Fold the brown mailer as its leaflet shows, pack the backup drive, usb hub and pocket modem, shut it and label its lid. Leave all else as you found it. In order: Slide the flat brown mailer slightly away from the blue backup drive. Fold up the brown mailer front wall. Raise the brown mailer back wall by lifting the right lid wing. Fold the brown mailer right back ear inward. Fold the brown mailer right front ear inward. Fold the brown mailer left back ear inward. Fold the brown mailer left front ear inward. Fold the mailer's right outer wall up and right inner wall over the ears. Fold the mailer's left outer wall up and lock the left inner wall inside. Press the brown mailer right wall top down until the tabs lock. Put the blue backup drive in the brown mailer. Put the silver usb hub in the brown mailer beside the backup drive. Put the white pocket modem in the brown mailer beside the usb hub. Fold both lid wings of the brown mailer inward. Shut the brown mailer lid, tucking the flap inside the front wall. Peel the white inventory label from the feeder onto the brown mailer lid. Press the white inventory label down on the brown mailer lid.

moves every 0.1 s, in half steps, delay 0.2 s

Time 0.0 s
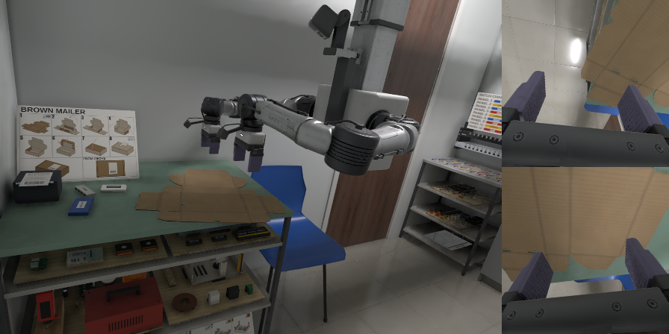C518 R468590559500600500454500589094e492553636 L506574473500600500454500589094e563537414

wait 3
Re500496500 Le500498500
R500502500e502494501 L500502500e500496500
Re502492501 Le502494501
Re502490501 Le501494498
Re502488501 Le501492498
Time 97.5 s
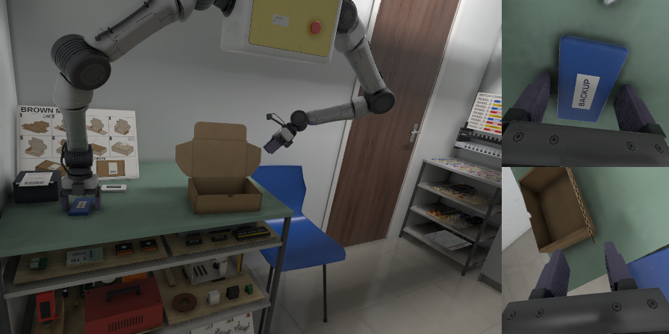C518 R529581553436572474488524596046e632514558 L377629474500600500596500529081e400512440

L500500500500500500460
L500500500500500500460
L500500500500500500490
L500500500500500500490
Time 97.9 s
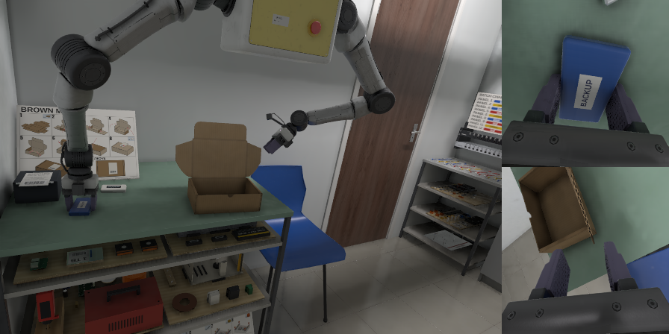C518 R529581553436572474488524596046e632514558 L377629474500600500596500529058e400512440

L500500500500500500490
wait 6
L498500499
hold
hold
hold
L500472500
L500442500
L497408498
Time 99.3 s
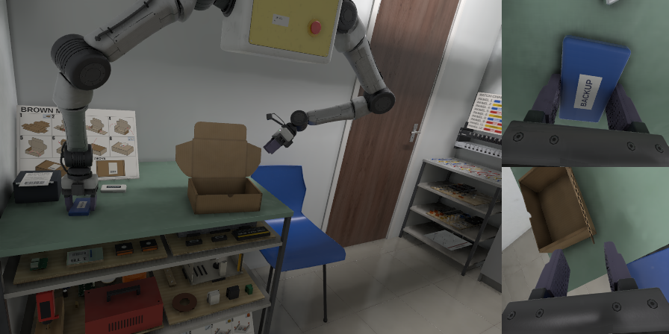C518 R529581553436572474488524596046e632514558 L377629473501600500596500529058e399510439

L506390502
L538396513501498498500
L572420527
L604456538501498496500
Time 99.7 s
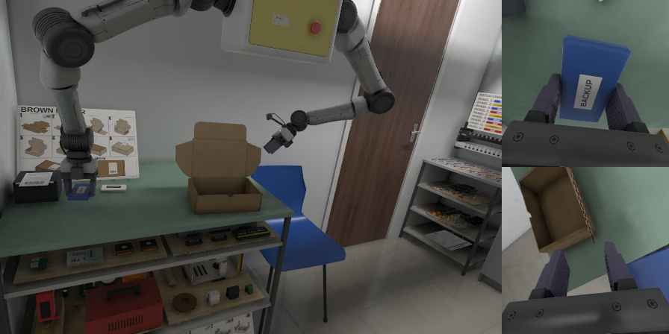C518 R529581553436572474488524596046e632514558 L378609474500600500596500529058e390491432

L618484543
L624498545501498496500
L624500545
L621498545504500495500
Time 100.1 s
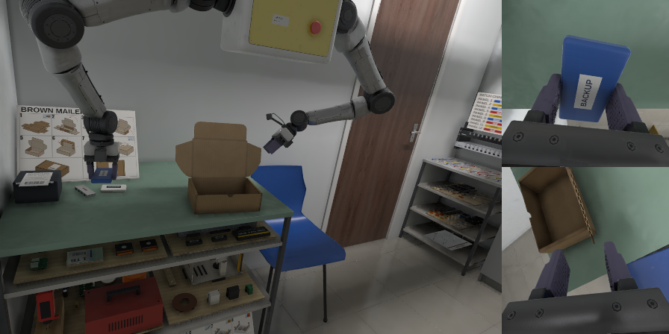C518 R529581553436572474488524596046e632514558 L399601481502600500595498530058e394494428

L621500545504500495500
L621500545501498496500
L622500547501498496500
L621498545501498496500
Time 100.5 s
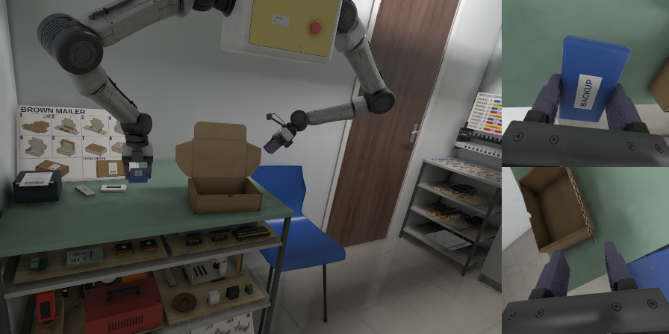C518 R529581553436572474488524596046e632514558 L424601491505600502595495531058e406508427

L620498543501500496500
L621498545502500497500
L621500545502498497500
L621500545501498496500
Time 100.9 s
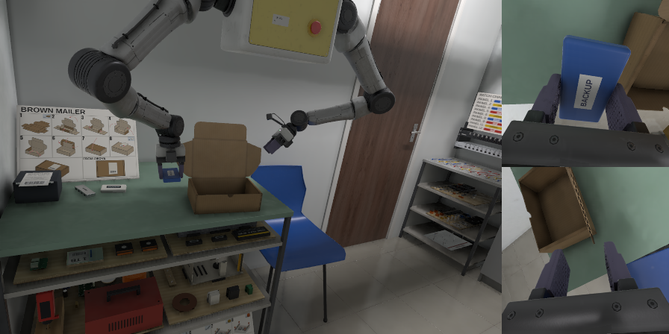C518 R529581553436572474488524596046e632514558 L449601500507600502595492531058e423522430

L620498543501498496500
L619498544501500496500
L622498544502500494500
L621498545
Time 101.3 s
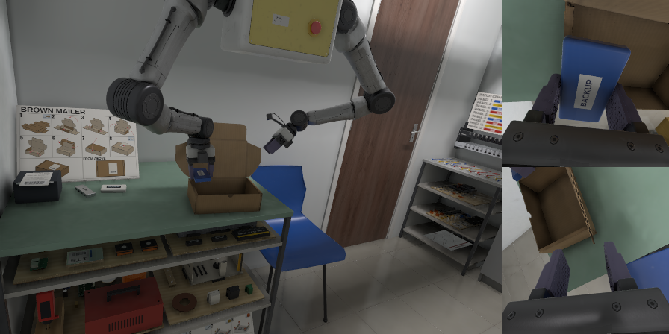C518 R529581553436572474488524596046e632514558 L474601509510599503594490533058e442533436

L615502543502498497500
L594520535
L566536525
L532528511501500498500
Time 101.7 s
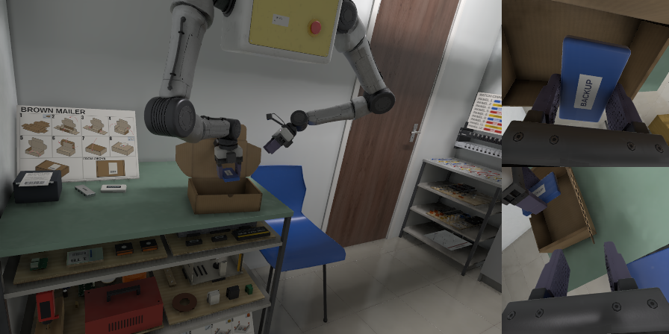C518 R529581553436572474488524596046e632514558 L500602519512599505593487533058e460539445

L510510503
hold
hold
L498532499
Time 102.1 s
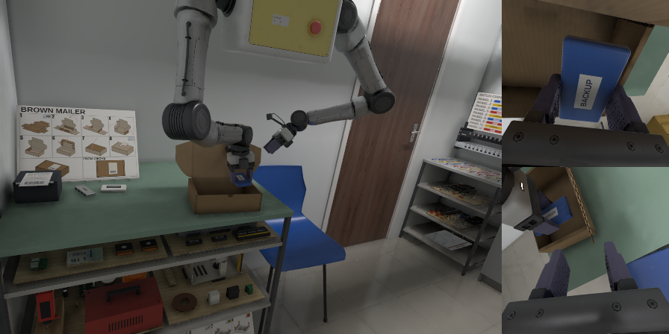C518 R529581553436572474488524596046e632514558 L505606521513599505593486533058e463540448

L497562498
L496572499
L497562500
L499548502
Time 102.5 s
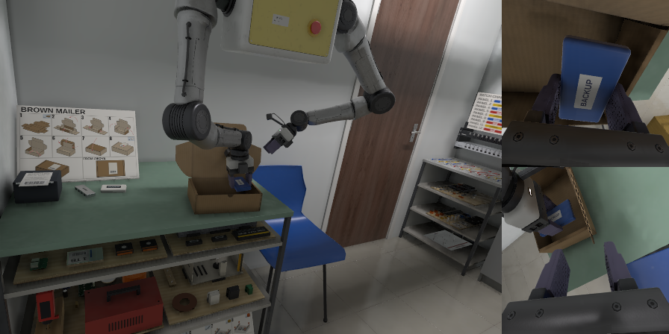C518 R529581553436572474488524596046e632514558 L504616520513599505593486533058e463541450

L500536500
L500524500
L500516500
L500512500
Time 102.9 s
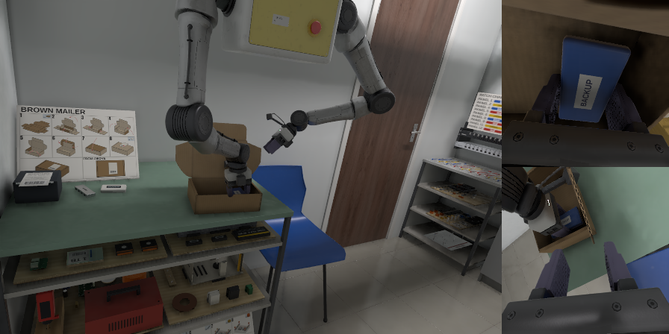C518 R529581553436572474488524596046e632514558 L504624520513599505593486533058e464542453

L500512500500500500510
L500508500500500500507
hold
L500502500500500500500
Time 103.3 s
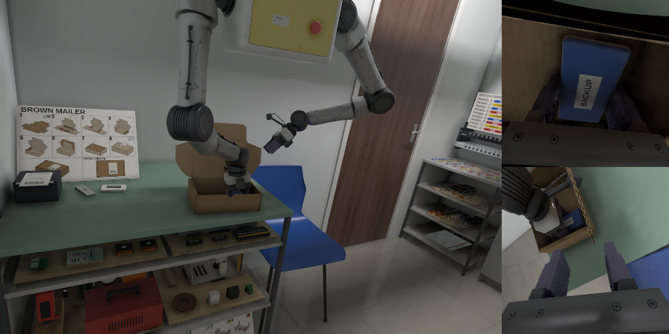C518 R529581553436572474488524596046e632514558 L504627520513599505593486533058e465542454

hold
hold
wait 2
L500466500e490498487
L500430500e485494474
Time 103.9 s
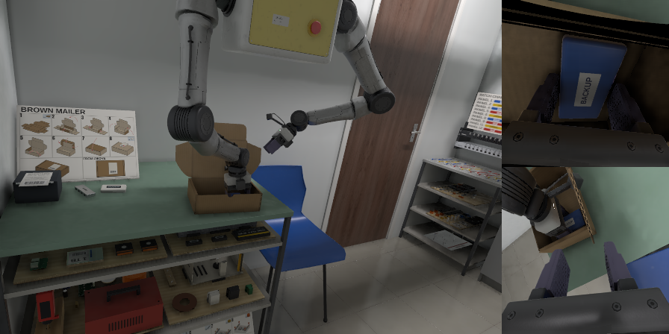C518 R529581553436572474488524596046e632514558 L504627520513599505593486533064e465543455

L500400497
L494390495
L468400489499496502500
L433422480499494502500
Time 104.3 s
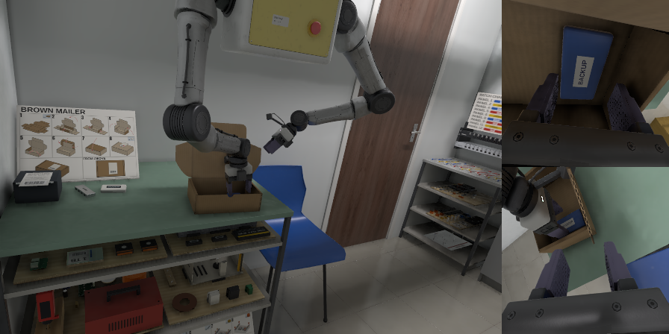C518 R529581553436572474488524596046e632514558 L504612520513599505593486533065e462541448

L401460469499492502500
L386490462498490503500
L380504460498488503500e417468458
L380506460498488503500
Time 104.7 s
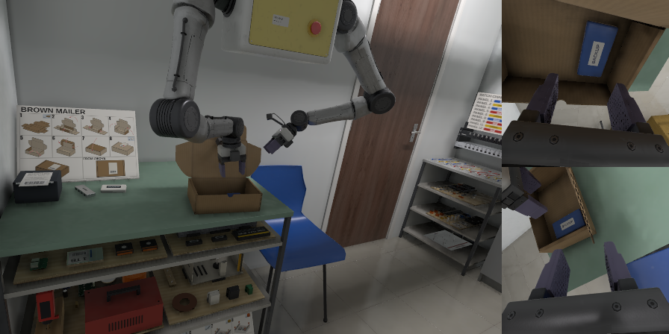C518 R529581553436572474488524596046e632514558 L490599516512599505592487537065e451536438

L380506460498488503500
L382506461499490502500
L382506461499490502500
L378506463498488503500
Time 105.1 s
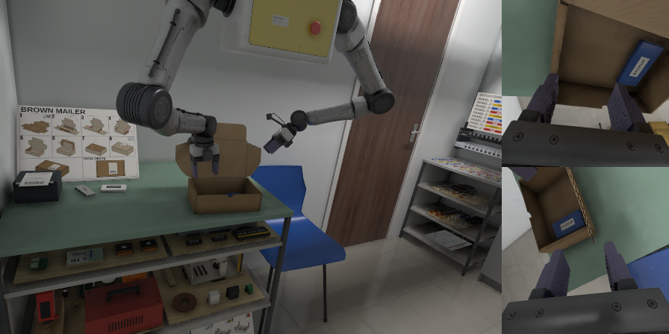C518 R529581553436572474488524596046e632514558 L465600507510599504588489545065e434528431

L380506467498488503500
L379504475498488503500
L376504482498486503500
L376504489498484503497
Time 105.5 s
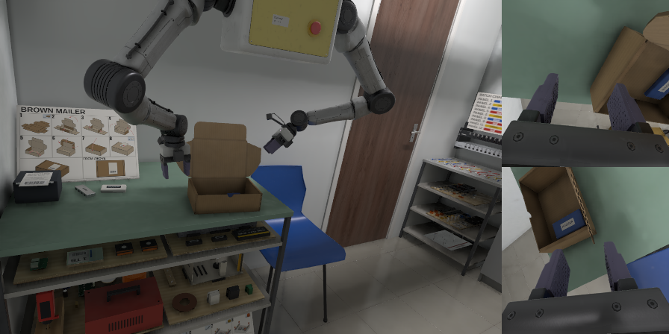C518 R529581553436572474488524596046e632514558 L440601500508600504585491552065e420518426

L376504499498482503500
L376504505496482505500
L377504508496484505500
L375504507496484505495
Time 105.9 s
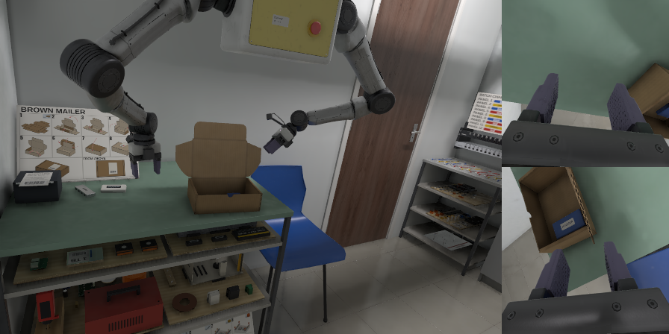C518 R529581553436572474488524596046e632514558 L415602499506600503578494562065e410512429

L374502508498482506500
L376502509499482504500
L380508507498482503500
L388516506498484503500
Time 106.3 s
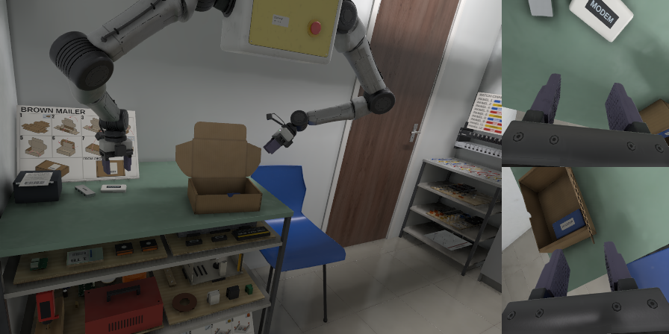C518 R529581553436572474488524596046e632514558 L389603500502600501570498572059e402510435

L422542504498490503500
L460564503499494502500
L492552501499498502500
L500522500
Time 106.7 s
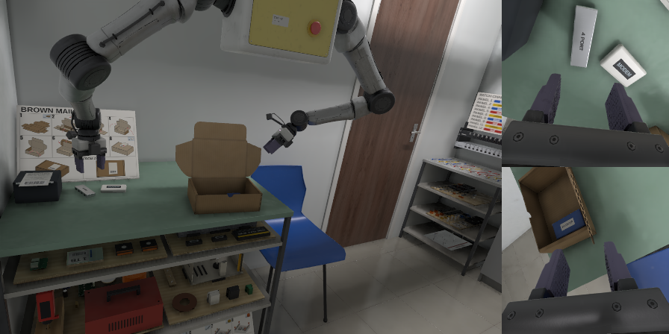C518 R528581553436572474488524596046e632514558 L369608501501600500563500578059e401516444

hold
hold
hold
hold
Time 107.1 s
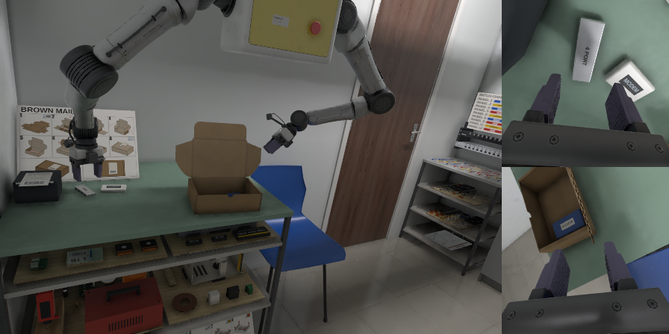C518 R529581553436572474488524596046e632514558 L368613502500600500562500578059e401517446

L486526509
L472552517500498500500
L478564519
L491558508
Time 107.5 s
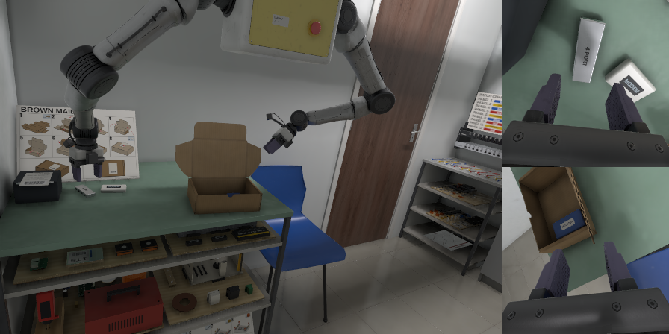C518 R528581553436572474488524596046e632514558 L366617502500600500562500578059e402521452

L498546499
L500530500
L500514500
L500506500
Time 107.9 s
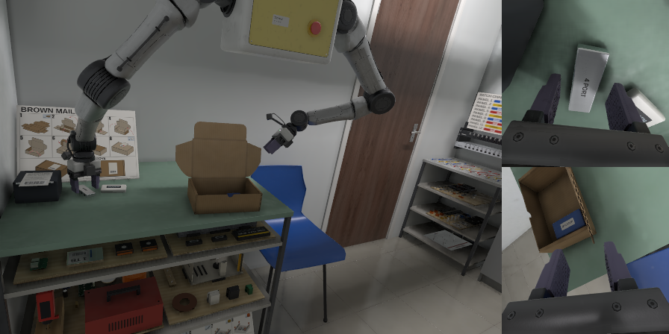C518 R529581553436572474488524596046e632514558 L364628504500600500562500579059e405526461

hold
L500500500500500500460
L500498500500500500460
L500500500500500500460
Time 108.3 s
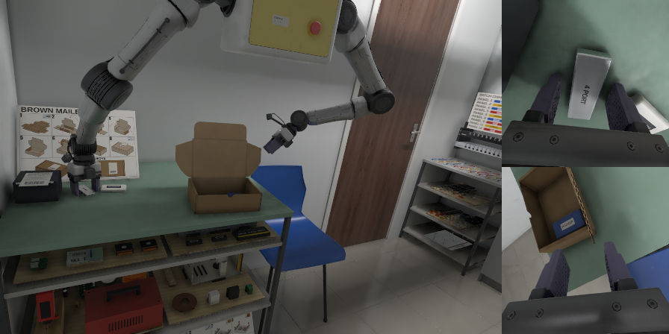C518 R529581553436572474488524596046e632514558 L364629504500600500562500579059e405526461

hold
hold
L500500500500500500460
L500500500500500500460
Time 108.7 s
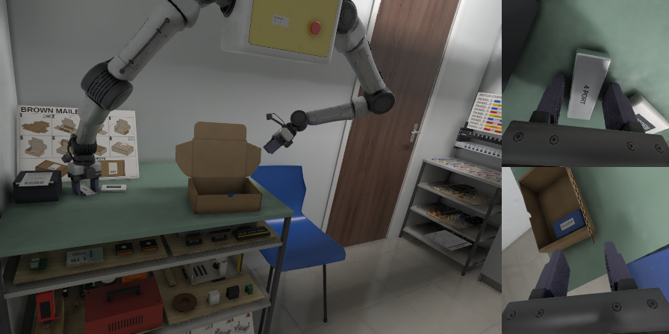C518 R529581553436572474488524596046e632514558 L364629504500600500562500579037e405526461

L500500500500500500467
hold
hold
L500472500
L500440500
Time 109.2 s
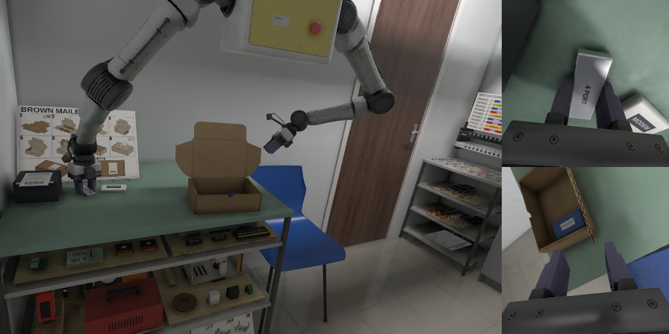C518 R529581553436572474488524596046e632514558 L364629504500600500562500579031e405526461

L500404497
L508386499
L544396495501506498500
L584424491501510498500
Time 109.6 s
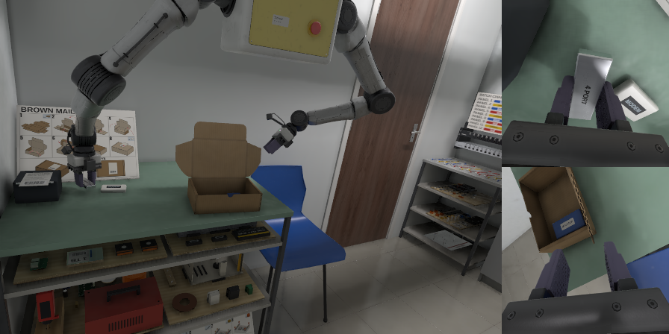C518 R529581553436572474488524596046e632514558 L365615504499600500562501579031e400517448

L617462487498514499500
L631486488498516499500
L634498488501516498500
L634502488501516498500
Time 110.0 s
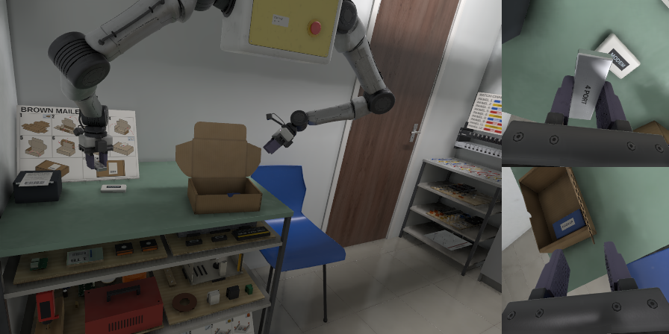C518 R529581553436572474488524596046e632514558 L382601502499600500568501574031e402511435

L634502488500516500500
L633500489500516500500
L633500492500516500500
L632500497498516499500
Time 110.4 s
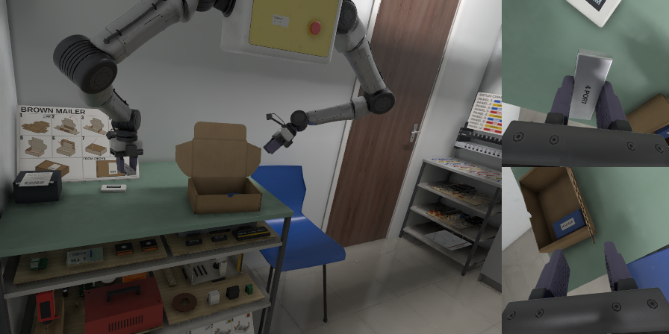C518 R529581553436572474488524596046e632514558 L414601500499600500577500564031e411514429

L632500507500516500500e556536499
L631498515501518498500e560540507
L628498526501518498500e567548517
L628498536500518497500e572552527
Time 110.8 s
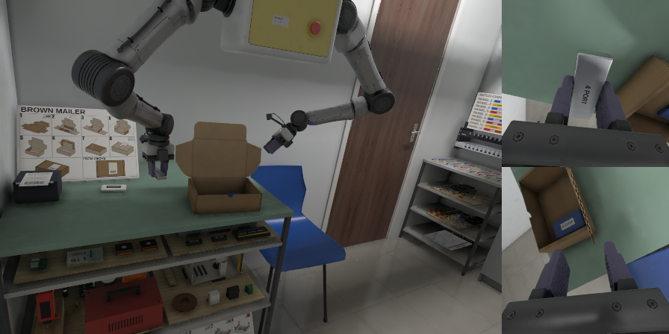C518 R529581553436572474488524596046e632514558 L438601500499600500583501556031e423521428

L628500539500516500500e575552536
L627500540500518500500
L626500539500518500500
L620502540500518500500
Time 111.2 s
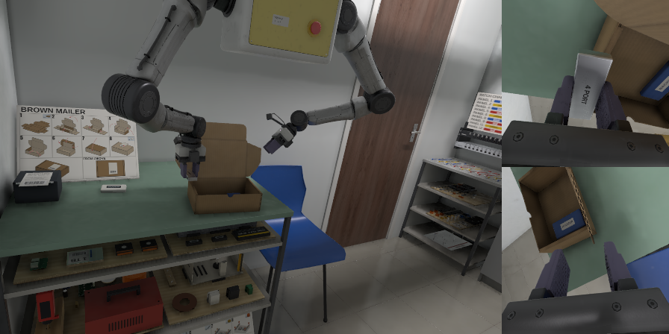C518 R529581553436572474488524596046e632514558 L464601507500600500589500545031e439532435

L600518533500514500500
L570534523498510499500
L536530512
hold
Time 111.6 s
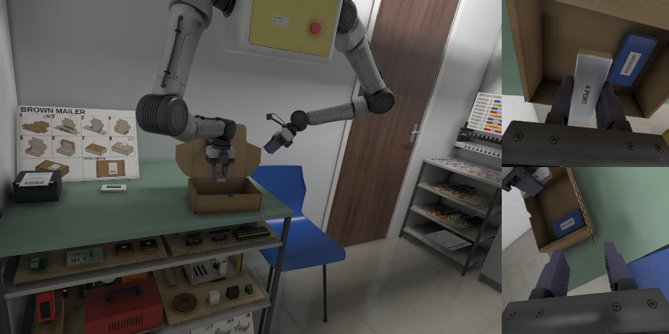C518 R529581553436572474488524596046e632514558 L488605515500600500594500534031e453539444

hold
hold
L499532502
L498564503
